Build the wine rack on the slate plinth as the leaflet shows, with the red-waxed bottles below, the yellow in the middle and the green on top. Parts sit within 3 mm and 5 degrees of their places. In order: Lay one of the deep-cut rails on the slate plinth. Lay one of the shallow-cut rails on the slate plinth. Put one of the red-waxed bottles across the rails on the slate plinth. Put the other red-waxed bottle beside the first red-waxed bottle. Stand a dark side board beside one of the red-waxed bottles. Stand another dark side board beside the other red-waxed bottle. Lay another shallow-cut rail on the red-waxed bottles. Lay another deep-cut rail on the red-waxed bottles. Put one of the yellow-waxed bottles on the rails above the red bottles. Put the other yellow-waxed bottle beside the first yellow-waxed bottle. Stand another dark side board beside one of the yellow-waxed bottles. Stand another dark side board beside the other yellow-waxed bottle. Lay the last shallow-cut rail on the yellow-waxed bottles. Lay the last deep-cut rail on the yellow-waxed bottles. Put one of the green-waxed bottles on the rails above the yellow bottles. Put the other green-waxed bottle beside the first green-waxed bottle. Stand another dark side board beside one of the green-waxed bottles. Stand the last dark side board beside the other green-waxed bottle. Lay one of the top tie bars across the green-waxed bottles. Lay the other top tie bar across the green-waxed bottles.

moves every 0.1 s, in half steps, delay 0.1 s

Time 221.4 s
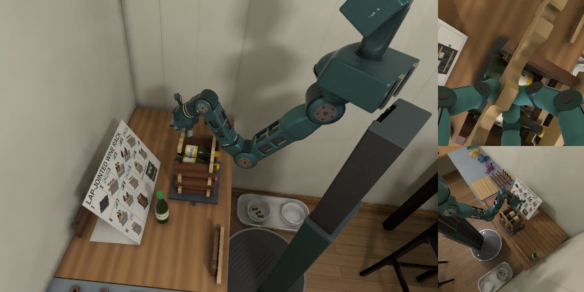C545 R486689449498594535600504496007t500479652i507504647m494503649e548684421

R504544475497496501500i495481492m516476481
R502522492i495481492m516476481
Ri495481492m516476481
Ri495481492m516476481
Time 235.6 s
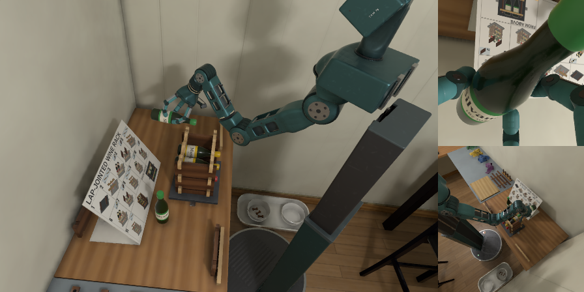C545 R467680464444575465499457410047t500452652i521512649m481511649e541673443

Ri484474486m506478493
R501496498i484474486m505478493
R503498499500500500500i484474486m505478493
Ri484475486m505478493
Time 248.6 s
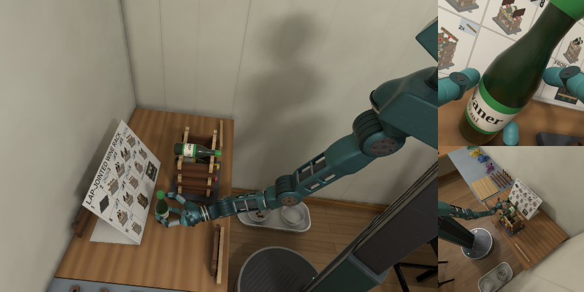C545 R469738394407520531532500595072t500457652i538522653m461522652e581687387

Rt500499500i495497500m504498500
Rt500499500i495497500m500500501
Ri495497500
Ri495497500m499500500
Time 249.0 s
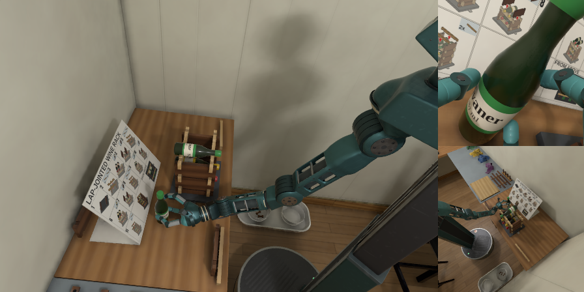C545 R469738394407520531532500595068t500456652i533519653m461522653e581687387

Ri499499499m501499499
Rt500516497i482490493m520489494
Rt500529491i467481483m535480485
Rt500538485i458476474m542476477
Rt500538484i462478476m536479480
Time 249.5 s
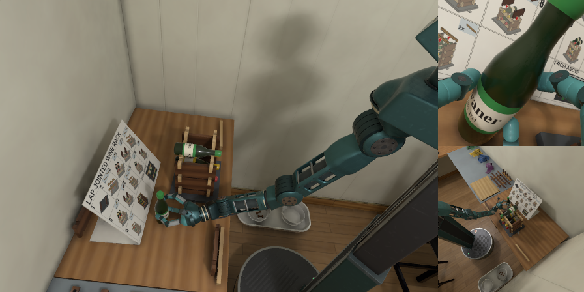C545 R469738394407520532532500595057t500456652i527516651m470517651e581687387

Rt500540484i466480479m531481483
Rt500540485i469481481m527483485
Ri471480481m525483485
Ri471480481m525483486
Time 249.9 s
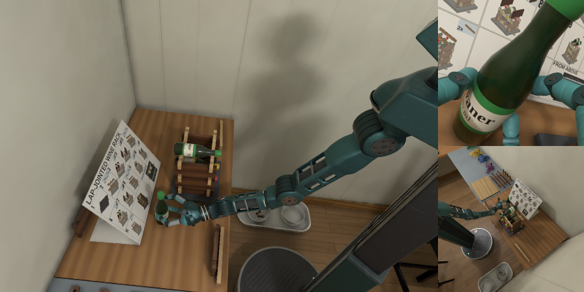C545 R469738394407520531532500595052t500454652i524514650m475514650e581687387

Ri471479481m524483486
R502500501i472478481m524482486
R502494501i472477481m523482486
R503482499i473477481m522481486
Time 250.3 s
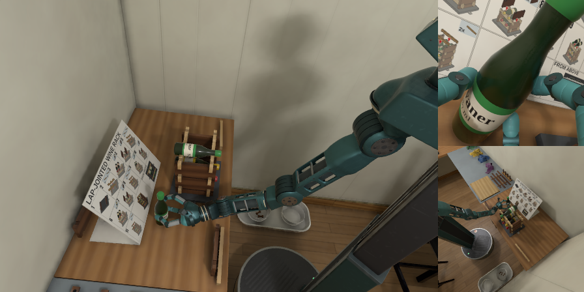C545 R469738394407520531532500595051t500454652i524514650m476514650e582687387

R500466500i474476481m521481486
R500446500505496503500i475476482m520481487
R502430501512492504500t500541484i475476481m519481487
R504422502524484505500i476475481m519481487
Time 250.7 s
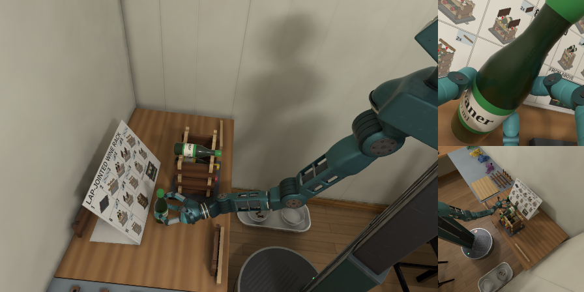C545 R469730394407519530530497595050t500453652i523513650m477513649e589690386

R505420503538476508500i476475482m518481488
R506422505546472510500i477475482m517481488
R504426504549472509500i478474483m516481489
R505430507551472505500i478474483m515481489
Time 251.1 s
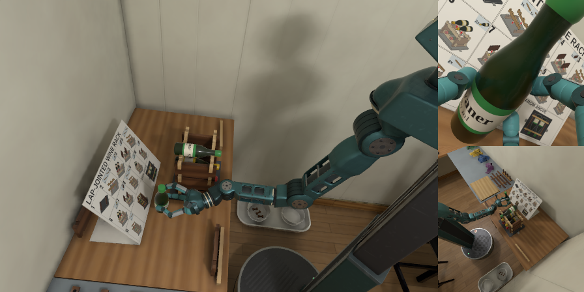C545 R470712394401506515512468594050t500453652i523513650m477513649e593692388

R506432510552472504500i478474483m515481489
R507434513552472504500i479473483m514480490
R507436513549472505500i479473483m513480490
R507436517550472503500i480472483m512480490
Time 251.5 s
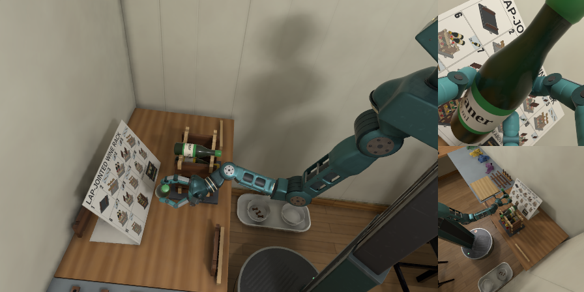C545 R472700396400502498497439579050t500453652i523513650m477513649e591691391

R506438523550472503500i480472483m512480491
R507442530550472503500i481472483m511480491
R509446536550472503500i481472484m510480492
R511448541548470502500i481472484m510479492
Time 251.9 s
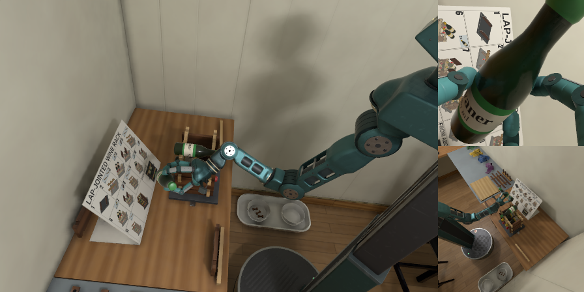C545 R473688400403505478485414549050t500453652i523513649m477513649e585687398

R512452544548470502500i481472484m509479492
R512454547549470500500i481473484m509478491
R513456549549470500500i481473485m508478492
R514460552547470499500i481473485m508477492
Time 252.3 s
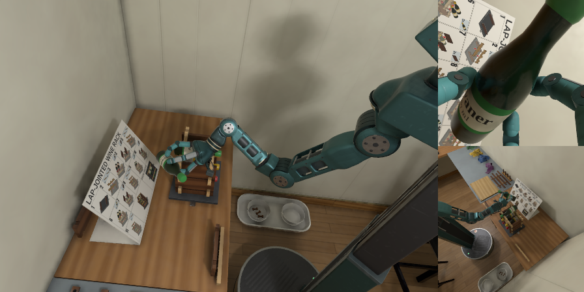C545 R476679409409515461478403512050t500453652i523513649m477513649e576680407

R516464553547468499500i481473485m507477492
R517468555549468500500i481473485m507477492
R519474556550468498500i481473485m507477492
R520484559548466497500i481473485m507477492
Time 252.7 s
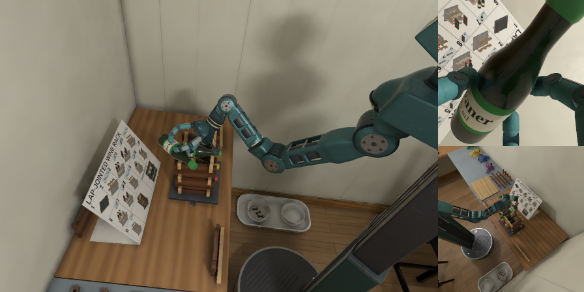C545 R480672421420532449480406473050t500453652i523513650m477513649e569671416

R523492561546466494500t500542483i481473484m507477492
R527502563545466491500i481473484m507477492
R529508562547466488500i481473484m507477492
R533516564547466483500i481473484m506477492
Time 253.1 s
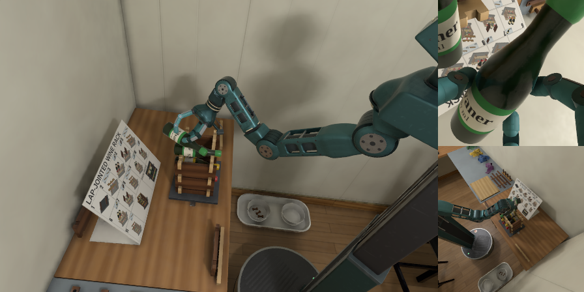C545 R486673435439557445487425436050t500453652i523513649m477513649e564662423

R534520562544468480500i481473484m506477492
R535526556542470479500i481473484m506477492
R531530549538472479500i480473485m506477493
R528536539532478480500i480473484m506477493
